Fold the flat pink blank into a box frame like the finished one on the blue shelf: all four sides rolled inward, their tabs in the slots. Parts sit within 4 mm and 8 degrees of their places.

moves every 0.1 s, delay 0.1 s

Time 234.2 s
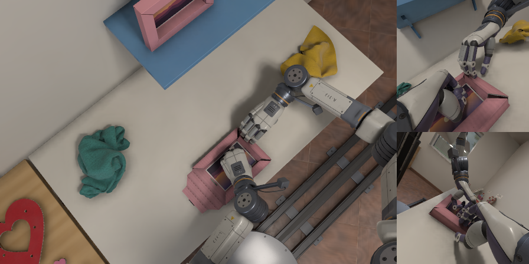C576 R540746306469589466440454435023t515528624i521566625m504566624r487567622l473569609e618689287 L529752291512594532541525412000t521456580i517452625m506456574r490460566l477461560e483716188

R498503500503500497500 Le499499501
hold
R500503502m500501501
Rm500501501
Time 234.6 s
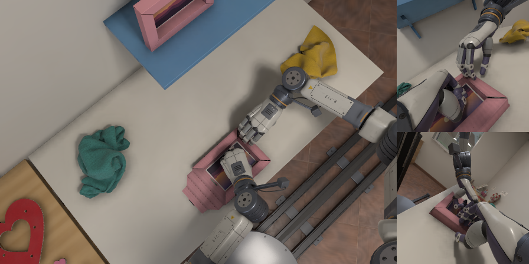C576 R540747306472591470438459433024t515528624i521566625m504567625r487567622l473569609e620687287 L529752291512594532541525412000t521456580i517452625m506456574r490460566l477461560e481715189

R500504503499500500500m500501502
R500505503498500500500
R500506502498500501500
R500507502498500501500
R500507502498500501500m500499500
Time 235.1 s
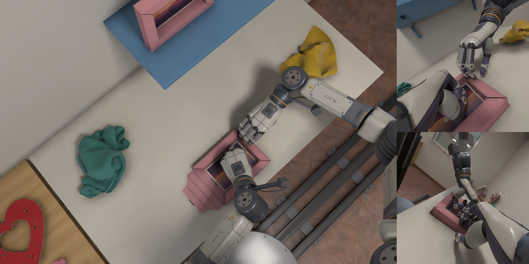C576 R540747306471591469439457433024t515528624i521566625m504568626r487567622l473569609e619687287 L529752291512594532541525412000t521456580i517452625m506456574r490460566l477461560e481715189

R500507502
hold
Rm500498501
hold
Rm500497501
L499507500498499500500i500499500
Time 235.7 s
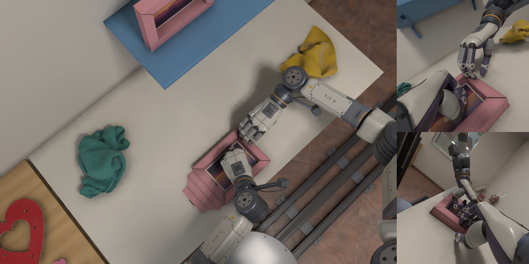C576 R540747306470589467440455434024t515528624i521566625m504568626r487567622l473569609e619688287 L529752291512594532541525412000t521456580i517452625m506456574r490460566l477461560e481715189

L500503501e496496504
Rm500497500 L502499502500499498500e494494506
Rm500496500 L505497502502500497500i499497501e493495505
L509498502503501496500i500501500e497497502
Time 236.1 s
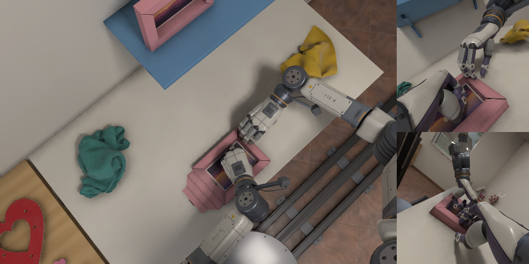C576 R540747306470589467440455434024t515528624i521566625m504568626r487567622l473569609e619688287 L530751291512594532542524413000t521456580i517451625m506456574r490460566l477461560e480714190

Rm500495500 L511502502504501495500i500503499e499499501
R500507501 L510504503504500495500e500499501
R500508501 L508504503504500496500i500501500e500499502
Rm500495499 L506503504503500497500e500499501
